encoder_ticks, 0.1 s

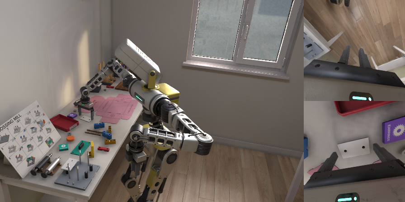R joints 38 99 -78 95 95 -50 -35, 256 -555 29, 0 0 -100, 51 -86 0, 110. L joints 84 87 -75 122 95 -98 35, 330 370 232, 0 0 -100, 1 100 0, 28. Torso joints 446. Base. Camera 812 1211 1072, -49 -75 -44, -85 52 6
2477,3171,1161,3130,3129,1481,1647,110,3000,3037,1195,3432,3125,937,2443,28,446,0,0,2048

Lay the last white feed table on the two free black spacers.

2468,3152,1152,3115,3122,1498,1649,110,3000,3037,1195,3433,3125,937,2442,28,446,0,0,2048
